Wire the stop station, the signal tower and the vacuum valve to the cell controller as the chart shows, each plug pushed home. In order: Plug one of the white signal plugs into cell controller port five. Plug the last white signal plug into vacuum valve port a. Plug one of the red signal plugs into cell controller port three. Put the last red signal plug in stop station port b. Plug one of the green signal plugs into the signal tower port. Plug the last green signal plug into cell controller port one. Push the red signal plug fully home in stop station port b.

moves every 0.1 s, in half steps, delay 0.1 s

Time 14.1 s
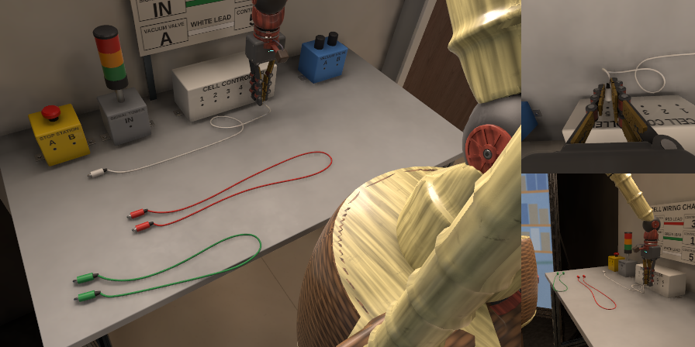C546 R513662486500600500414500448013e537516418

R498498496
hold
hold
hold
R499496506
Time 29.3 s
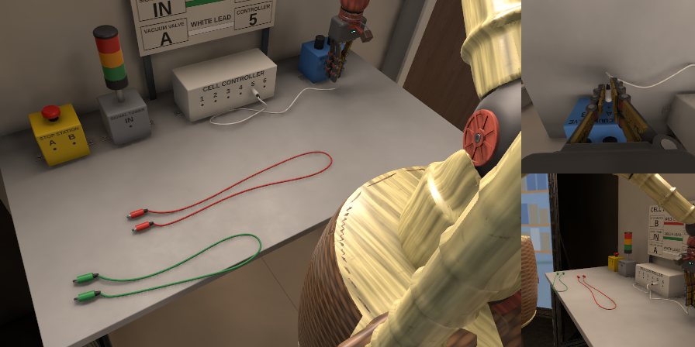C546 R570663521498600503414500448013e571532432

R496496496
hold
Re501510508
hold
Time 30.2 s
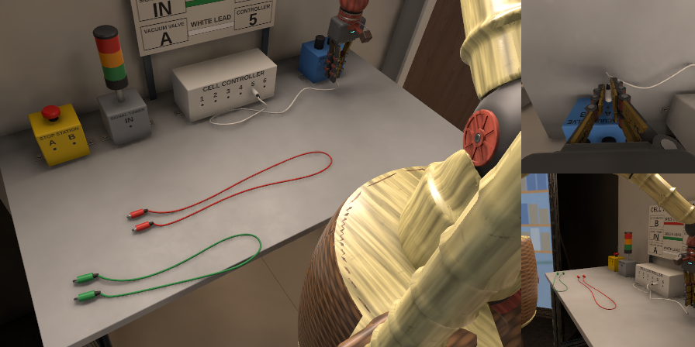C546 R569663521498600503414500448013e570533432

R495496510
R493494507
R491492507
R491492509
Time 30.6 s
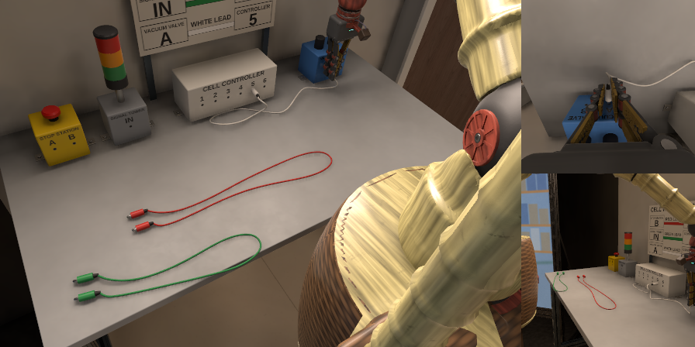C546 R568663523498600503414500448013e570535433

R491490513
R488486517
R488484519
R488484517
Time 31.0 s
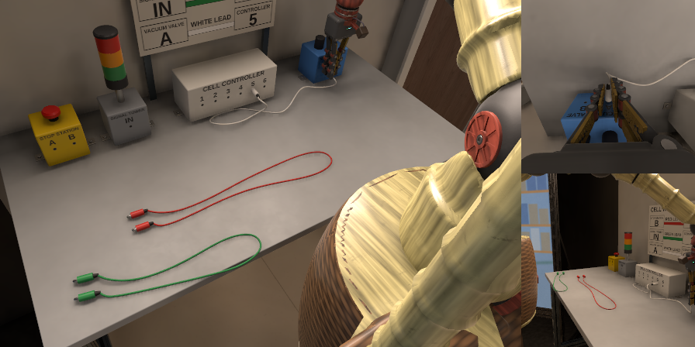C546 R567663525499600501414500448013e569539434

hold
R495490506
R500494500
R502496496
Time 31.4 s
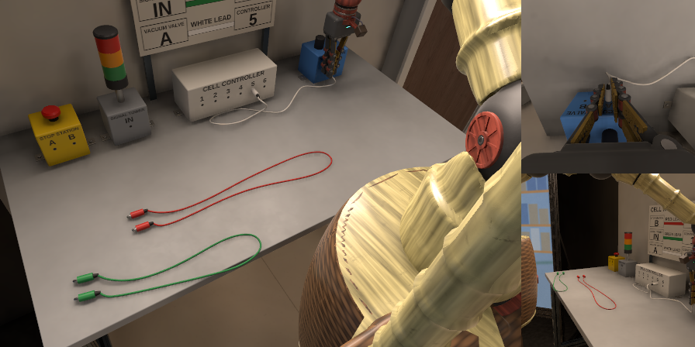C546 R567663525499600502414500448013e569538434

R503496492
R503496492
hold
hold
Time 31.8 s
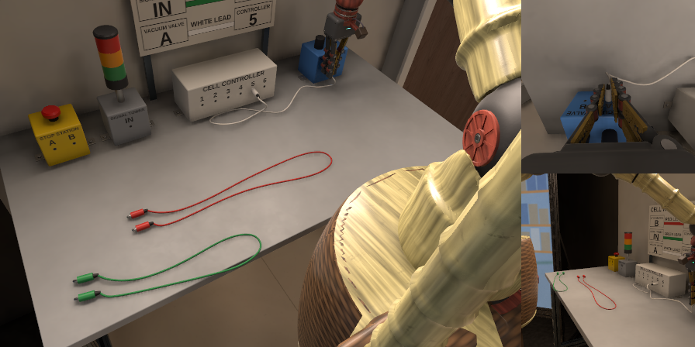C546 R567663525498600503414500448013e569536433

R503496492500500500515
hold
hold
hold
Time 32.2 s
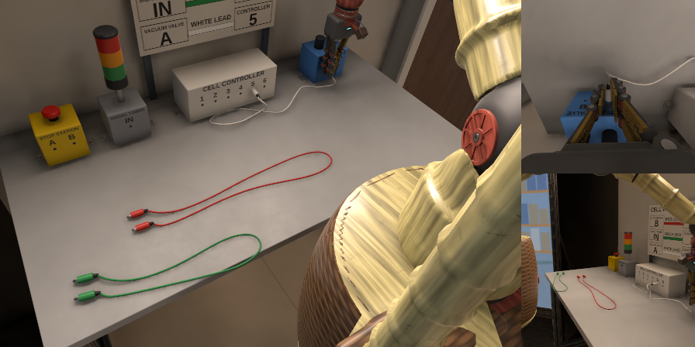C546 R567663525498600504415500448015e570535433

hold
hold
R501486492
R508464485
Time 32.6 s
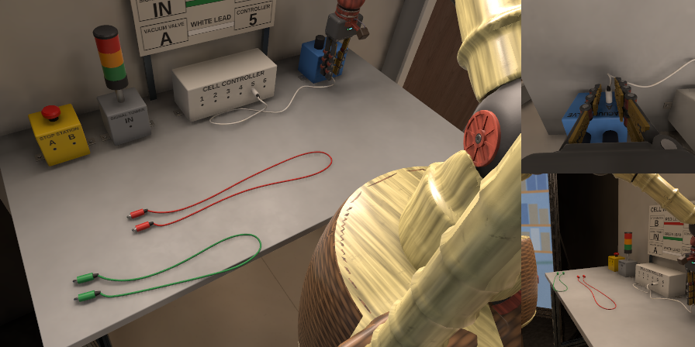C546 R568663525498600503414500448028e570535433

R510454461500496500500
R509464427500488500500
R489482406498482500500
R457490407498476500500
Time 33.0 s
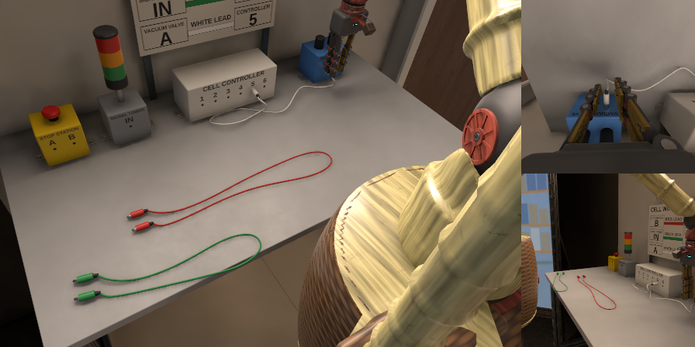C546 R570656514498600504417500444028e570519427

R430496417498474500500
R419498420498474498500
R419498420498472500500
R421496420498472500500
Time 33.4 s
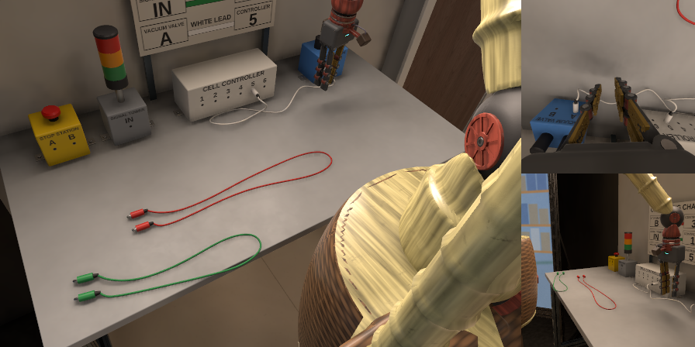C546 R555656497498600503429501429028e561509421

R424496418498474500500
R422496418498474500500
R421496420498474500500
R421496420498474500500
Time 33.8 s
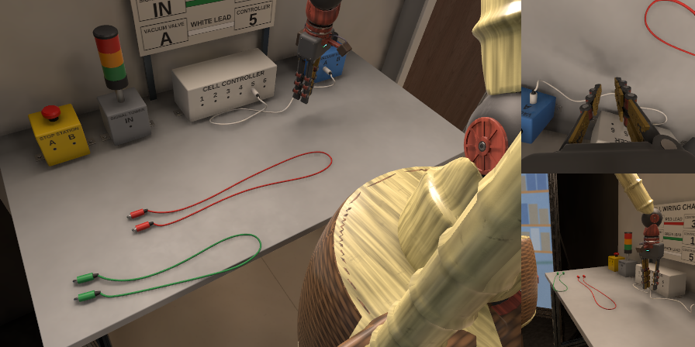C546 R539656480498600502445501417028e551503414

R421496420498472500500
R421496420498472502500
R421496420498474502500
R423496420500474500500
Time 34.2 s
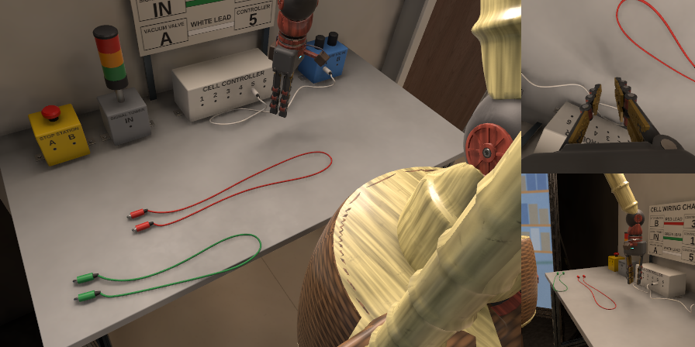C546 R522656464498600501462500407028e541498407

R423498422500472500500
R423498422498472500500
R423498420498474500500
R423496422498474502500
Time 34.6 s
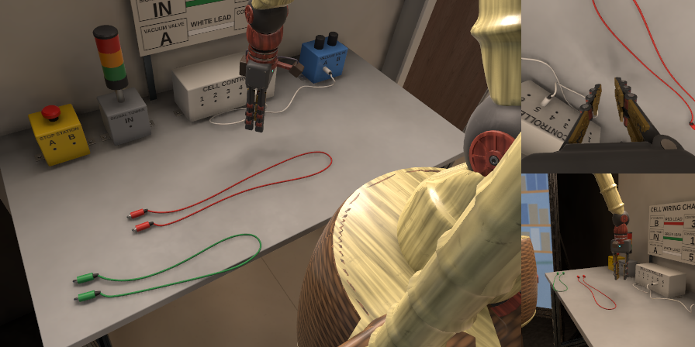C546 R505656448499600501481501402028e529496398

R423496422498474502500
R425496422498474502500
R425496422500472500500
R425498420500472500500
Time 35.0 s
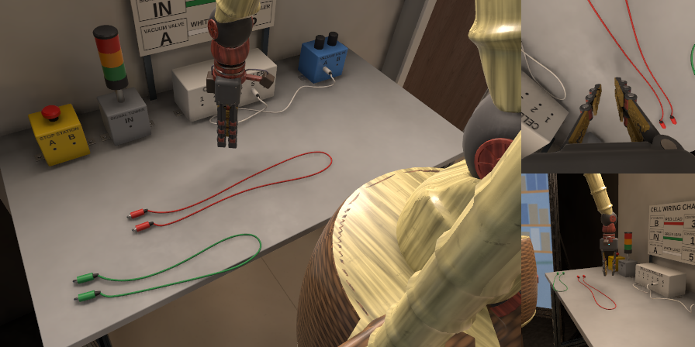C546 R488656432499600500500500400028e519494389

R423498420498474502500
R425496422498474502500
R425496424498474500500
R425498422498474500500
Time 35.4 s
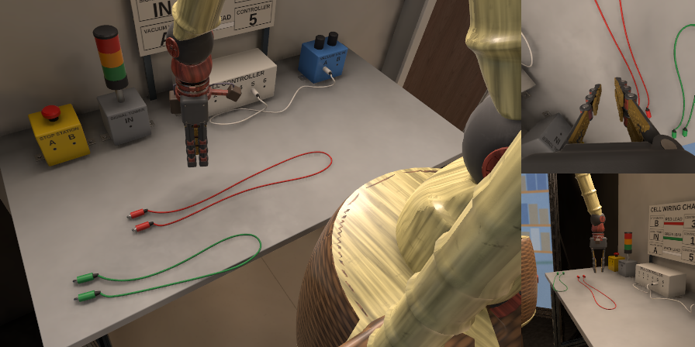C546 R471656415500600500520500402028e508495379

R425506422500474502500
R427516425500472502500
R434524433498474502500
R447530447498478502500
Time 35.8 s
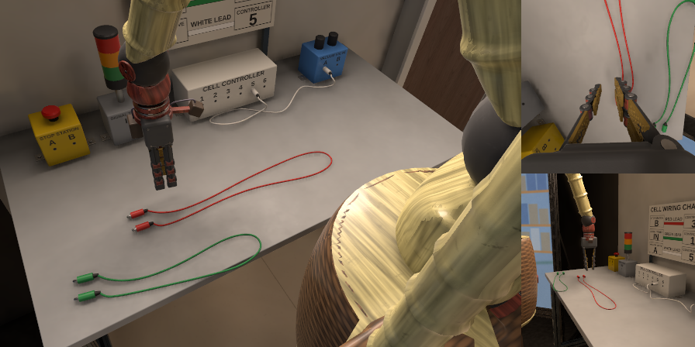C546 R455658399500600501539500408028e498499370

R464530462500486502500
R480522476500492502500
R491510487
R499504494
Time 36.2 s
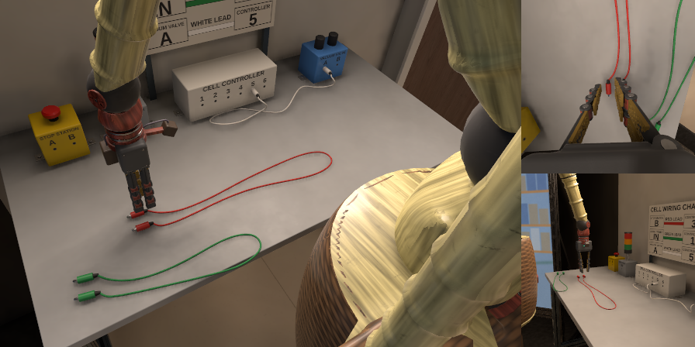C546 R447664392500600500548500412028e493503367

hold
hold
hold
hold
hold
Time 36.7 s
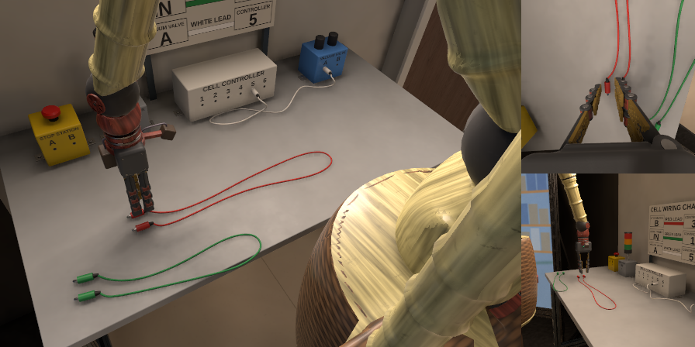C546 R447665392500600500548500412028e493504367

hold
R504498502
R506498503
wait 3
R502510500
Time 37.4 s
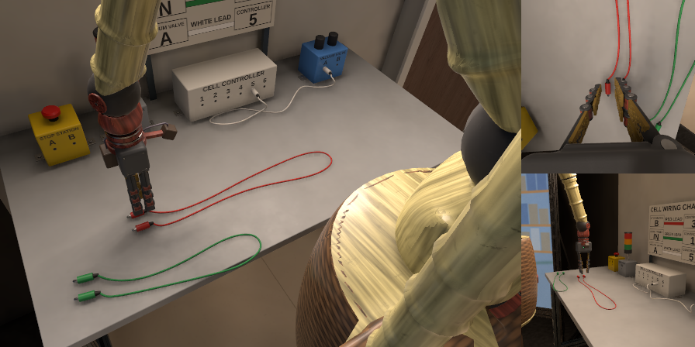C546 R448665392500600500548500412028e493504367

R500524500
R502532500500502500500
R502528500
R504520498500500500500
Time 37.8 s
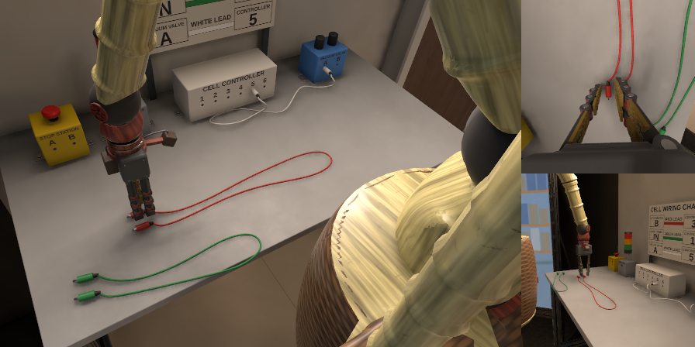C546 R447672392500600500547500412028e490509368

R504510498
R502502498
hold
R502498500500500500472
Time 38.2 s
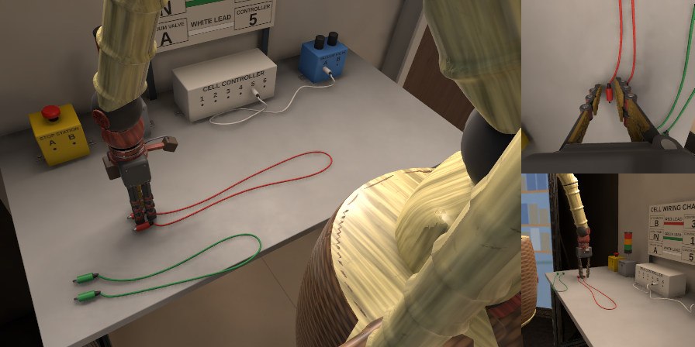C546 R447673392500600500547500412028e490511369

R502496500
hold
hold
hold
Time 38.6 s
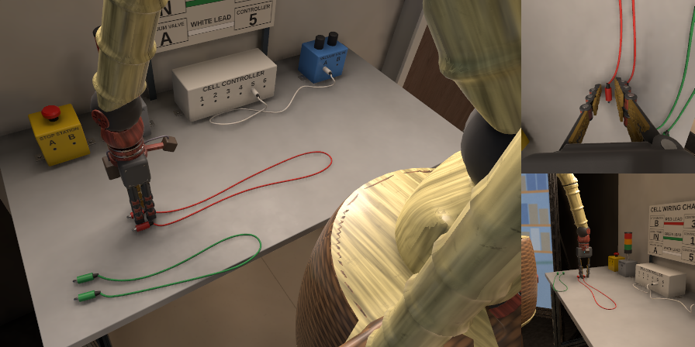C546 R447673392500600500547500412027e490511369

hold
hold
hold
hold
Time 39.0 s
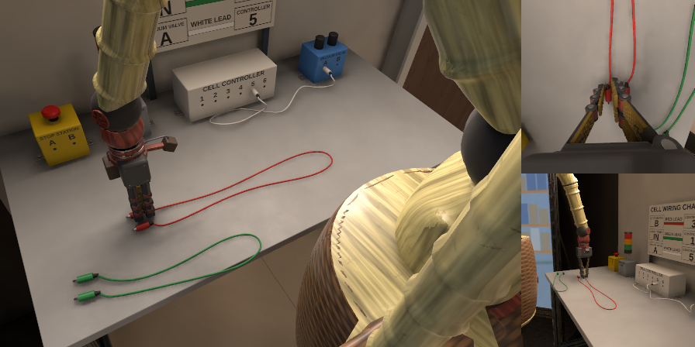C546 R447673392500600500547500412013e490511369

hold
Re489500505
R504486500
R504476498
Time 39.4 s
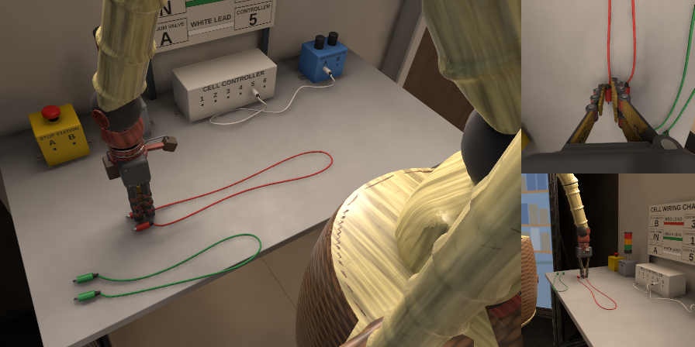C546 R447673392500600500547500412013e490510369

R502462498
R502456498
R502456500
R502466500
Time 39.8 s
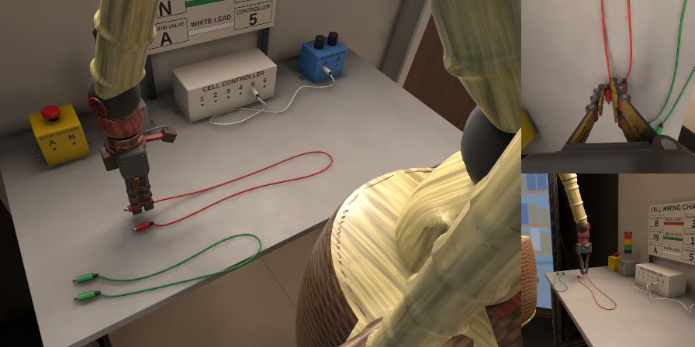C546 R447665392500600500547500412013e492503367

R502478500
R502486500
hold
hold
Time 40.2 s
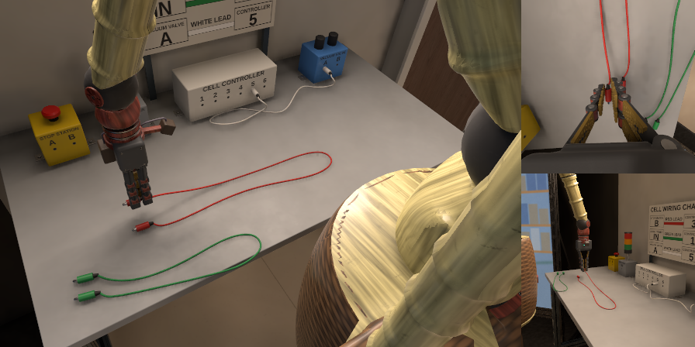C546 R447662392500600500547500412013e493501367

hold
R515492514500508502500
R527486531500518502500
R541482548500528500500
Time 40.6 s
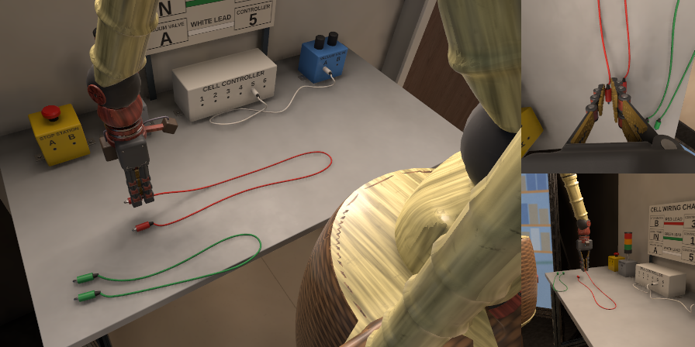C546 R449661395499600500542500409013e495500369

R550480559500534498500
R552480563500538500500
R552480563500538500500
R554484564502538498500
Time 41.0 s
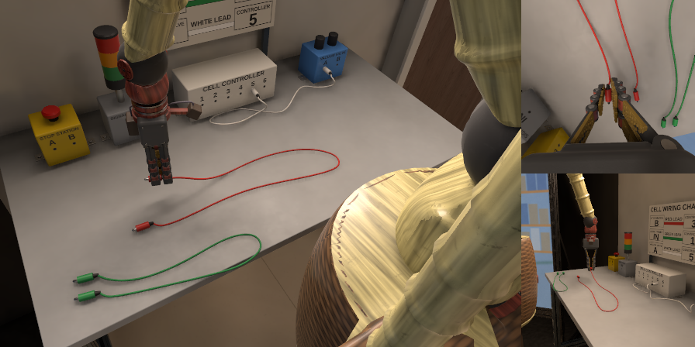C546 R460658408499600499516499401013e503497377

R552486563502538498500
R552490565500538500500
R554492566500538500500
R556496566502538498500
